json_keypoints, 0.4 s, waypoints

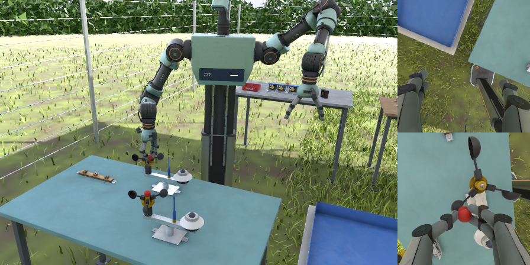R 351 -341 202, 0 -2 -100, -85 52 -2, 15, tips 0 -17 145, 12 15 147, -12 15 147. L 412 362 452, 0 0 -100, 0 -100 0, 126, tips 0 75 145, 12 -74 147, -12 -74 147. Base. Camera 1764 -27 885, -93 -5 -36, -6 100 2
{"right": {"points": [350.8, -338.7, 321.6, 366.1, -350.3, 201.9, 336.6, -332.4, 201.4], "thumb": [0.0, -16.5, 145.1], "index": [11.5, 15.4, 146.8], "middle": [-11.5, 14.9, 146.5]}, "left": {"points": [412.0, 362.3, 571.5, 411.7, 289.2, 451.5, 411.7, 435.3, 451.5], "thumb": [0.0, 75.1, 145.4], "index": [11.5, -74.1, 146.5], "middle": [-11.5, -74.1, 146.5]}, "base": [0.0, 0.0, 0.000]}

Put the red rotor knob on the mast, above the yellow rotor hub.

{"right": {"points": [304.2, -354.8, 332.0, 312.5, -356.1, 211.9, 292.6, -358.4, 212.2], "thumb": [0.0, 0.1, 138.2], "index": [11.5, 1.4, 141.8], "middle": [-11.5, 1.9, 141.6]}, "left": {"points": [411.2, 361.6, 571.9, 411.0, 288.6, 451.9, 411.0, 434.7, 451.9]}, "base": [0.1, 0.2, 0.000]}
